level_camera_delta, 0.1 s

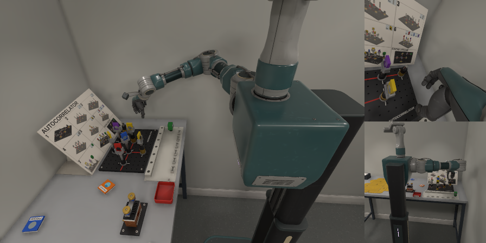R -259 533 860, -2 100 0, -60 -2 80, 45, tips 15 17 124, 24 77 125, 7 77 125, -10 40 65, -22 40 58. Base. Camera 698, -3 57 82, 100 5 0

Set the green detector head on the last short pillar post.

R552517517500475499499t500500500i500500500m500500500r500500501l501500501 B500500500
